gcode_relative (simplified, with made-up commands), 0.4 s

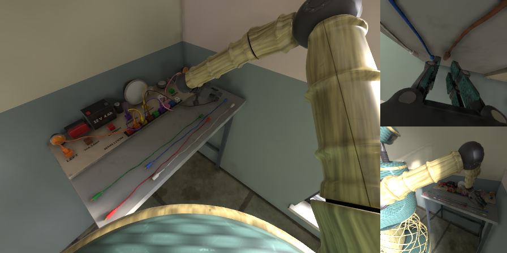R 851 -115 43, 43 -70 -57, 85 53 0, 25. Base. Camera 130 2 562, 68 2 -74, 3 -100 0

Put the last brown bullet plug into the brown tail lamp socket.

G91 G1 X-0.6 Y-0.1 Z-12.6 A0.0 B0.0 C0.0 S24.5
